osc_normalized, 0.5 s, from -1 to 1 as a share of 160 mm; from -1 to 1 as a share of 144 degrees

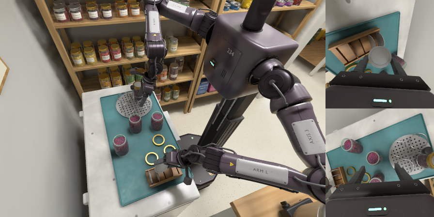R 457 -134 1078, 37 4 -93, -21 -97 -12, 87. L 452 209 982, 52 -31 -80, 77 -23 59, 66. Base. Camera 599 457 1729, -27 -58 -77, -93 35 7

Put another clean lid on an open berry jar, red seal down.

[-0.201, 0.662, -0.512, -0.082, 0.004, 0.335, -0.57, 0.016, -0.027, 0.076, 0.140, -0.113, -0.349, -0.08, 0.000, 0.000, 0.000]
